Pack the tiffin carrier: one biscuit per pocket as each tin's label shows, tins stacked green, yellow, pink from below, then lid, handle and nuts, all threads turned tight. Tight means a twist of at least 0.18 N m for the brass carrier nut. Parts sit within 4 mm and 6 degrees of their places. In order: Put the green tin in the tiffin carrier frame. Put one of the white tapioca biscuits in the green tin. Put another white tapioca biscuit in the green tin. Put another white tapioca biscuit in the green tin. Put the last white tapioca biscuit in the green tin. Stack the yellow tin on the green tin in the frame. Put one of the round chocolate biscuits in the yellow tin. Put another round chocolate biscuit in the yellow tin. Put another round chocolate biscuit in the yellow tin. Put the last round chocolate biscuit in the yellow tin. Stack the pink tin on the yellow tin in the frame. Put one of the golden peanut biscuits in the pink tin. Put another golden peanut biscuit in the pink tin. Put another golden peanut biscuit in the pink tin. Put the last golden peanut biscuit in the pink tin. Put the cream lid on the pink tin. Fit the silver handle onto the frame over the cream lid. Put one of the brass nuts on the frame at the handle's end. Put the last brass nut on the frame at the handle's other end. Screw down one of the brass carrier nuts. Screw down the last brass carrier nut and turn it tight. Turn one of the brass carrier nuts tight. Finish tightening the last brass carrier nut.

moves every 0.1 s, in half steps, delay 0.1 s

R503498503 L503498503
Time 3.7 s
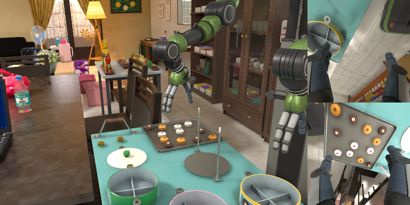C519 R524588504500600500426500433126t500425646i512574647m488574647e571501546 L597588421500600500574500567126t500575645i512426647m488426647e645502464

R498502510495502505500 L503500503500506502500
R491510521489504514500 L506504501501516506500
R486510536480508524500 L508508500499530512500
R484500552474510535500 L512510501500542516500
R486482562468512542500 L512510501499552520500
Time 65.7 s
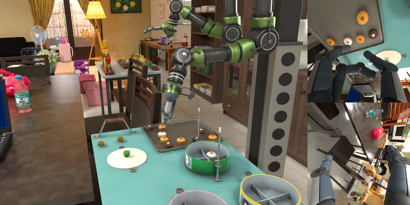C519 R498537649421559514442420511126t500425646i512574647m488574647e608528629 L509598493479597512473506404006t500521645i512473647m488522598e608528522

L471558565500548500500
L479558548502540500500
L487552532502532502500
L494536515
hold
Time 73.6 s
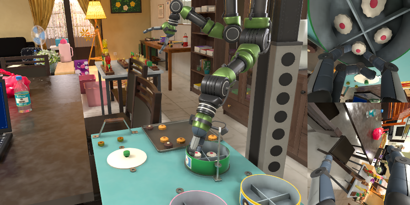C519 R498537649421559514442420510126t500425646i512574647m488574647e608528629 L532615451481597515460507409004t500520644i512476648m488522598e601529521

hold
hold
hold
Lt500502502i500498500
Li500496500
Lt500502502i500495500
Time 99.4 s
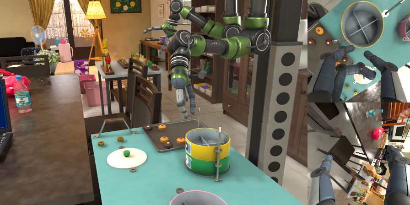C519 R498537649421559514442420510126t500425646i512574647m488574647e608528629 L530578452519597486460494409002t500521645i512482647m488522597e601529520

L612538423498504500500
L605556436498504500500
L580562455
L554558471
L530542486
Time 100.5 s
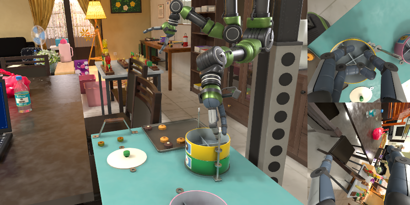C519 R498537649421559514442420510126t500425646i512574647m488574647e608528629 L549590440519597484458494410002t500521645i512482647m488522597e606528526

L458494495
L425490505499500506500
L400488524500498508500
L389490555500496508500
L388492579500496510500
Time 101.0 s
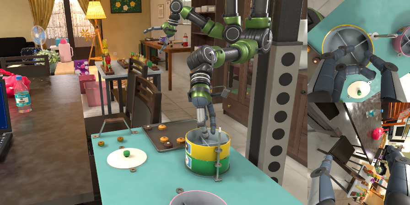C519 R498537649421559514442420510126t500425646i512574647m488574647e608528629 L536589442516597484459492409002t500521645i512482647m488522597e601529521

L395494601500496510500
L406498614499496512500
L413502622499496512500
L418506625499496514500
L424512628499496514500
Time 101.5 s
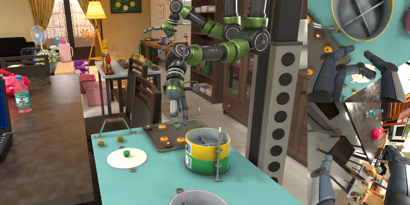C519 R498537649421559514442420511126t500425646i512574647m488574647e608528629 L517589462510598483462488408002t500521645i512482647m488522597e598528519

L427518629499496512500
L431522632499496512500
L433524632499496512500
L437526633499496512500
L441530634499496512500
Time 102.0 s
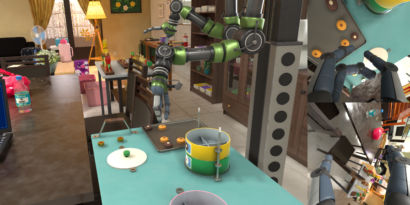C519 R498537649421559514442420511126t500425646i512574647m488574647e608528629 L502593487502598482465484408002t500521645i512482647m488522597e592528520

L441534634499496512500
L443538633497496512500
L444546627498498510500
L450550618498498510500
L463552592
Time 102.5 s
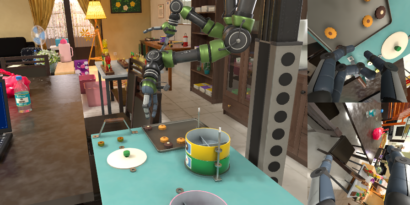C519 R498537649421559514442420511126t500425646i512574647m488574647e608528629 L491601512496598480469480407002t500521645i512482647m488522597e580526524

L475548564501498506500
L488534536
hold
hold
hold
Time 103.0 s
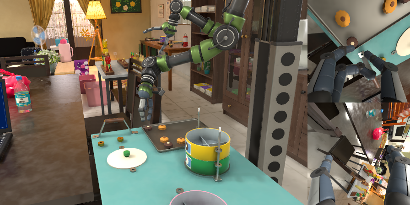C519 R498537649421559514442420511126t500425646i512574647m488574647e609528629 L487608520493598480470479407002t500521645i512482647m488522597e574524528

hold
hold
L502512498
L502526498
L503536497
L502536498
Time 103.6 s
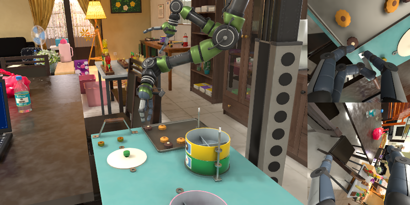C519 R498537649421559514442420511126t500425646i512574647m488574647e609528629 L487610520493598480470479407002t500521645i512482647m488522597e572524528

hold
L502514498
hold
hold
hold
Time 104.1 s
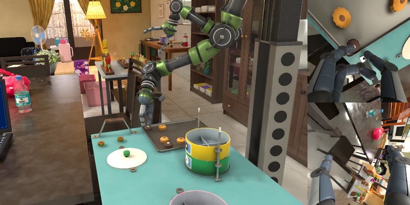C519 R498537649421559514442420511126t500425646i512574647m488574647e609528629 L487614520493598480470479407001t500521645i512482647m488522597e571523528

hold
L507500497
L511500496
L513500495
L516500493
L516498491
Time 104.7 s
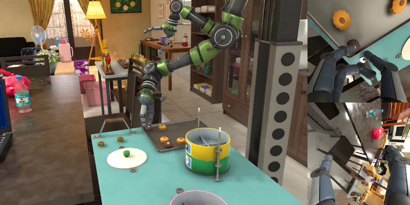C519 R498537649421559514442420511126t500425646i512574647m488574647e609528629 L489614519493598480470479407001t500521645i512483647m488522597e572524528

L516498491
L516496493
L512492494i500501500
L509488498501498496500
L509486498502494490500
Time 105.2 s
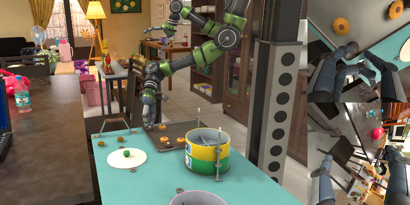C519 R498537649421559514442420511126t500425646i512574647m488574647e609528629 L491614518494598480470479407001t500521645i512483647m488522597e575525527

L506486499506486483500
L506490501508480475500
L508492502509476469500
L508492502512476466500
L508494502511478470500
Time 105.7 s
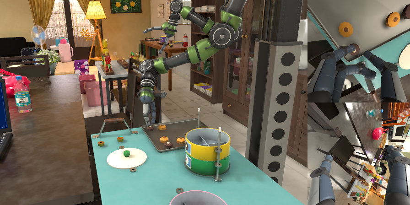C519 R498537649421559514442420511126t500425646i512574647m488574647e608528629 L493612518511598485479488403001t500521645i512484647m488522597e567522528

L506494501509484477500
L506494499506490485500
hold
hold
L502498500
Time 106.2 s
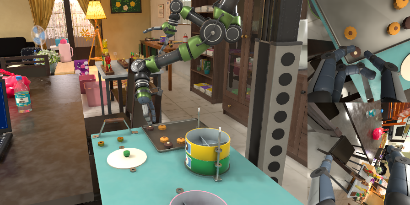C519 R498537649421559514442420511126t500425646i512574647m488574647e609528629 L494611518522597490485494401001t500521645i512484647m488522597e560519528

hold
hold
Li500495500
hold
Li500495500
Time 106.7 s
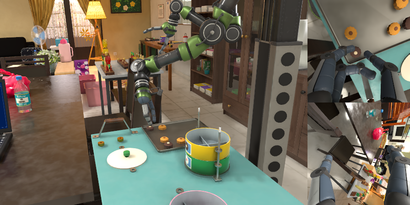C519 R498538649421559514442420511126t500425646i512574647m488574647e609528629 L493611519522597491485494401002t500521645i512481647m488522597e560519528

Li500495500
Li500495500
Li500494500
Li500494500
Li500494500
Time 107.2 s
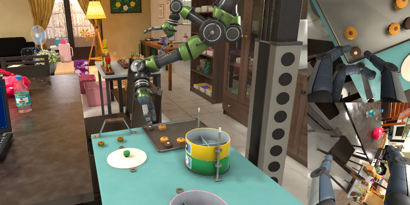C519 R498537649421559514442420511126t500425646i512574647m488574647e609528629 L494611519522597491485494401006t500521645i512473647m488522597e560519528

Li500495500
Li500496500
hold
hold
L494510501
L487522503
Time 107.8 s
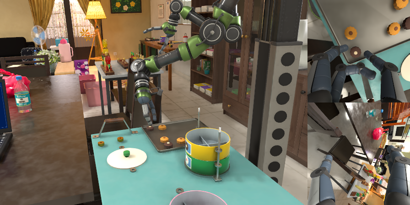C519 R498537649421559514442420511126t500425646i512574647m488574647e609528629 L493611519522597491485494401009t500521645i512467647m488522597e559518528

L487534503
L491540502
L497534503
L503526505
L505514505
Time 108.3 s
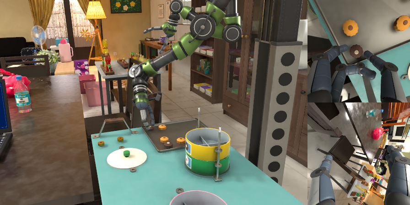C519 R498538649421559514442420511126t500425646i512574647m488574647e609528629 L491618519523597490485494401009t500521645i512467647m488522597e549512530

hold
hold
hold
hold
L504498501i500498500
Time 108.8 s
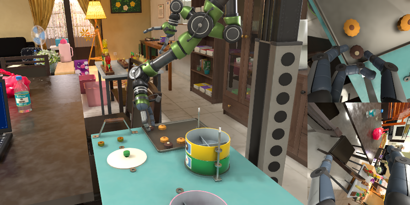C519 R498537649421559514442420511126t500425646i512574647m488574647e609528629 L492619520522597491485494401009t500521645i512468646m488522597e548511530

L503498503i500497501
hold
Li500496501
L504498501
hold
Li500498500
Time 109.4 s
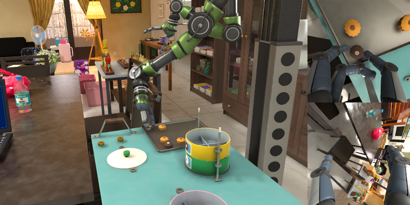C519 R498537649421559514442420511126t500425646i512574647m488574647e609528629 L492619520522597491485494401010t500521645i512466647m488522597e549512531

Li500499500
Li500507500
Li500505501
Li500504501
hold
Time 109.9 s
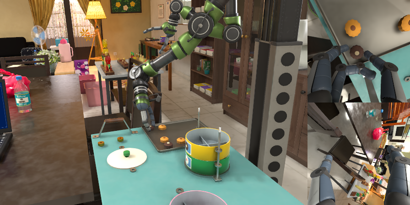C519 R498537649421559514442420511126t500425646i512574647m488574647e609528629 L492619520522597491485494401008t500521645i512470647m488522597e549512531

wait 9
Li500506500
hold
hold
L502498498i500504500
Li500503500
Lt500499500
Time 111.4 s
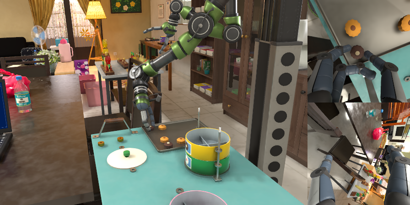C519 R498537649421559514442420511126t500425646i512574647m488574647e609528629 L492619520522597491485494401006t500521646i512475648m488522597e549512530

Lt500498500i500503500
Li500504500
Lt500497499i500505499
hold
Li500504499
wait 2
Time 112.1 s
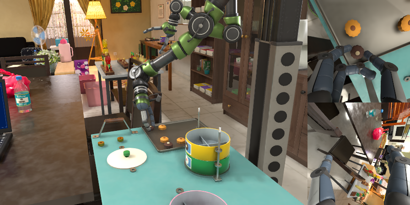C519 R498537649421559514442420511126t500425646i512574647m488574647e609528629 L492619520522597491485494401005t500521645i512476648m488522597e549512530

L502480498
L504462493
L514440473500502500500
L528426449500504500500
L543420422500506500500
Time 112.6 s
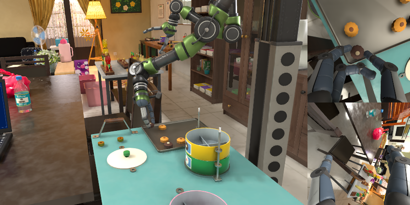C519 R498538649421559514442420511126t500425646i512574647m488574647e609528629 L493612517522597490484494401005t500520645i512476648m488522597e559518528

L551418403500508500500
L556420390500510500500
L560424382500510500500
L561428378498512500500
L561430378498512500500
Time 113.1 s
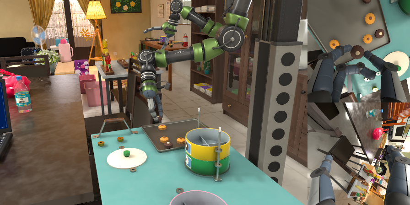C519 R498537649421559514442420511126t500425646i512574647m488574647e609528629 L503597498521597490478495403005t500521645i512476648m488522597e579526521

L563432379498512500500
L563434377498512500500
L565438377498512500500
L567442378498512500500
L573446379498512500500
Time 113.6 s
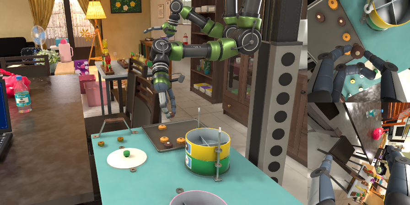C519 R498537649421559514442420511126t500425646i512574647m488574647e608528629 L514585474521597488471494405005t500521645i512476648m488522597e592528518

L577452380498512500500
L584460382498512500500
L592472386498512500500
L602492396498512500500
L609514408498510500500
